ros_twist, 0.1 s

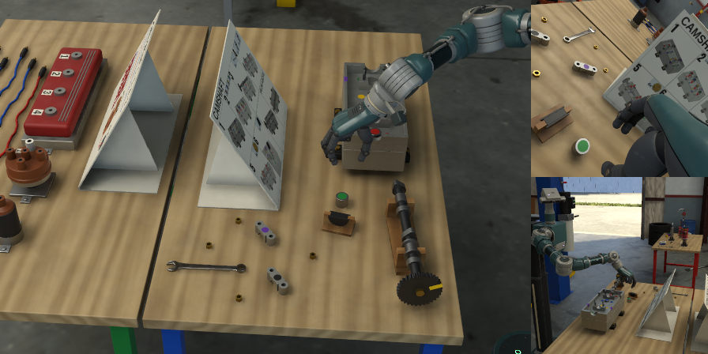R 651 -73 130, 0 -1 -100, 99 12 0, 46, tips 15 16 124, 24 77 125, 7 77 125, -10 40 66, -22 40 59. Base. Camera 743 1414 1308, 5 -77 -64, -100 -6 0

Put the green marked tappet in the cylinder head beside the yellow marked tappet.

twist: {linear: {x: 0.016, y: 0.037, z: -0.090}, angular: {x: 0.02, y: 0.00, z: 0.04}}
gripper: {position: 0.046}
thumb: {thumb_x: 0.000, thumb_y: 0.000, thumb_z: 0.000}
index: {index_x: 0.000, index_y: 0.000, index_z: 0.000}
middle: {middle_x: 0.000, middle_y: 0.000, middle_z: 0.000}
ring: {ring_x: 0.000, ring_y: 0.000, ring_z: 0.000}
little: {little_x: 0.000, little_y: 0.000, little_z: 0.000}
cmd_vel: {linear: {x: 0.000, y: 0.000}, angular: {z: 0.00}}
